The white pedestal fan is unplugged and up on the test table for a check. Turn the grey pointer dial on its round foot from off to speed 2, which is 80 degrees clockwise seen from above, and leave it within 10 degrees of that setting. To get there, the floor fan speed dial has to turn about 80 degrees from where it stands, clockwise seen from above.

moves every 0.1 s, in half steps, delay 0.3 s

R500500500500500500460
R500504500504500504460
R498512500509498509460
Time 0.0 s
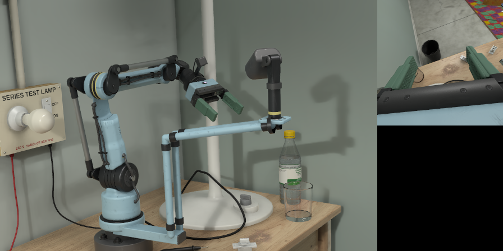C512 R526578655559551438426503433094

R496524500515498517460
R496538498522498524460
R498548500526496528466
R500556502526496528500
R503558506526496528500
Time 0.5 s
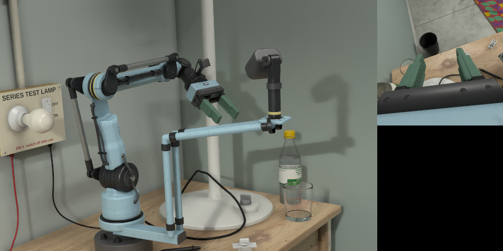C512 R525582655555561443427502432053

R507558511528496529500
R511556515528496529500
R514556519527496531500
R516550522525496530500
R516550524528496529500
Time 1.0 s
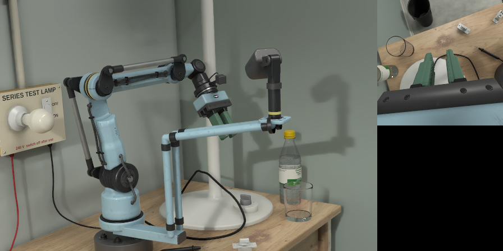C512 R526596657537585462429500430026

R516548524528496529500
R516546525528496529500
R516544527526496528500
R517544530526496528500
R517544530525496530500
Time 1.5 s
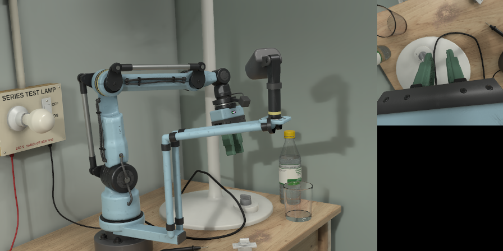C512 R530610663513598485432498427026

R515542529527496531500
R513542529528496529500
R513542531526496528500
R513542531526496528500
R511542529526496528500
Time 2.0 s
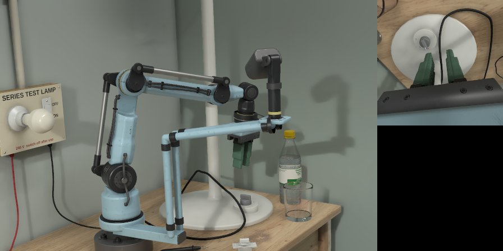C512 R535621670486599509435498424026

R510542527526496528500
R508542527527498531500
R506538525522498524500
R504532518515498517500
R503524512507498509500
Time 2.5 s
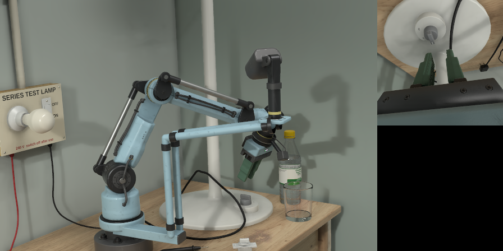C512 R537632678461587530438499421026

R503518508
hold
R500502502500500500500
R500500500
hold
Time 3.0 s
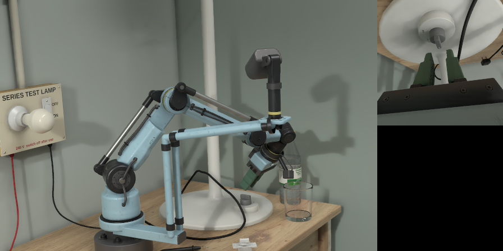C512 R538639682451579537439500420026

hold
R496508502
R493516505
R491524509
R489530509500500500490
R489526507
R493516505
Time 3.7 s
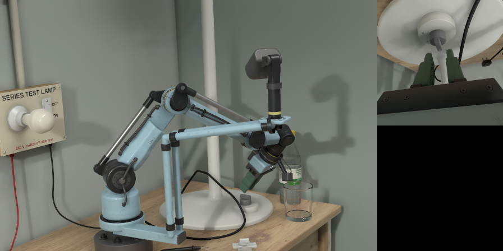C512 R538641683451579537439500420026

R498508504
hold
hold
R500500500500500500484
hold
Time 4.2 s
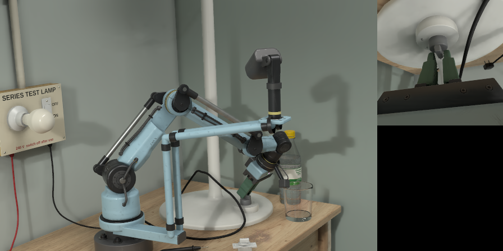C512 R536646684451579537439500420016

hold
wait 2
R502500500502506500500
R502500500502512500500
R502500502502524500500
R504500502500534500500
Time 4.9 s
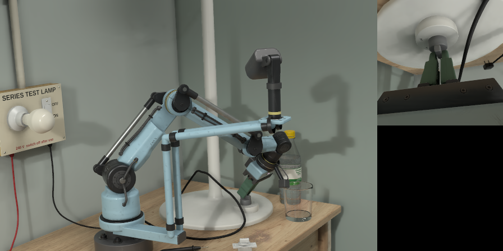C512 R536646684451579537439500421010

R504500502500540500500
R504500502500540500500
R502500500500540500500
R502500500500540498500
R502500500500540498500
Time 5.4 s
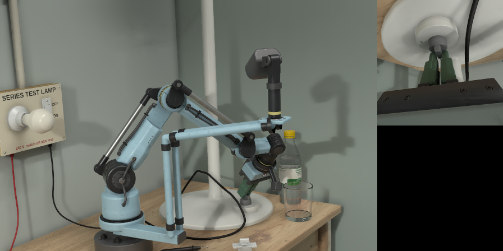C512 R536646685462579549420499439010

R502500500500538498500
R502500500500538500500
R502500500500538500500
R500500498500538498500
R500500498500540498500
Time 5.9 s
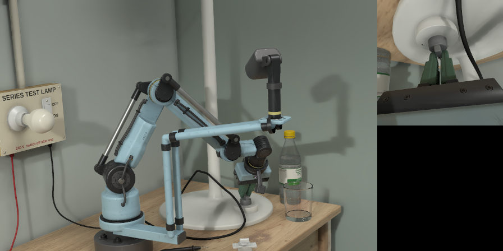C512 R537646685482579559404500472010

R500500498500540500500
R500500498500538500500
R498500498500538500500
R498500498500538500500
R498500498500538500500
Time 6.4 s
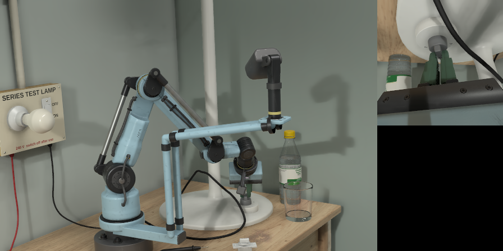C512 R538646685505579561400500508010

R498500498500536500500
R496500498500528500500
R496500498500518500500
hold
R494500499
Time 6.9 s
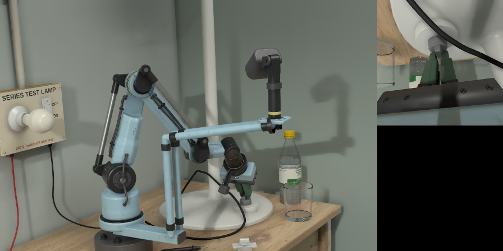C512 R539646685525579556409500541010

hold
hold
R494500499500498500513
hold
hold
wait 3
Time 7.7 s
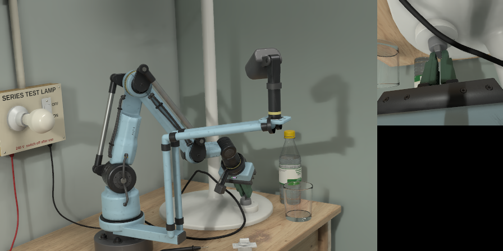C512 R539646685528579555411500546014

R498496498500500500540
R497486494500500500540
R493468487500500500540
R490450479500500500540
R486436473500500500531
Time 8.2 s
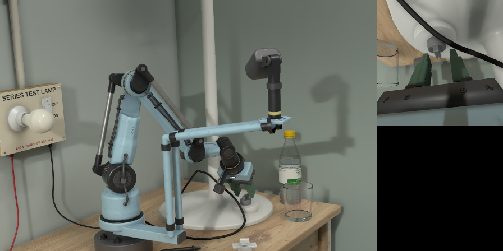C512 R538646684528579555411500546044

R485432471
R486440475
R489460483
R495478492
hold
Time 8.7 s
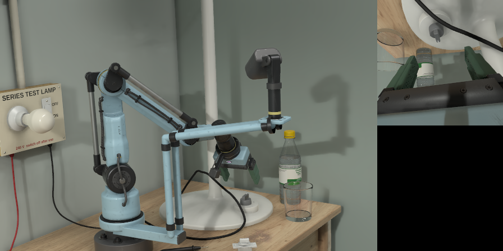C512 R535631678528579555411500546094

R500498500
hold
hold
hold
hold
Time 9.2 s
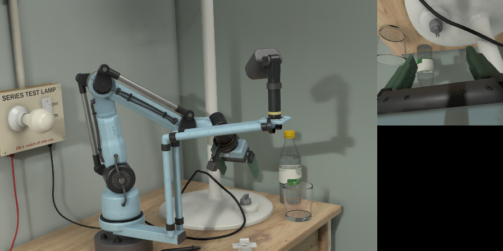C512 R534627677528579555411500546094

hold
hold
hold
hold
hold
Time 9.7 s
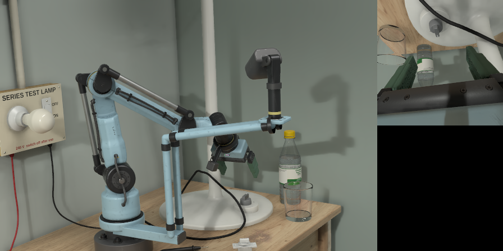C512 R534627677528579555411500546094

done
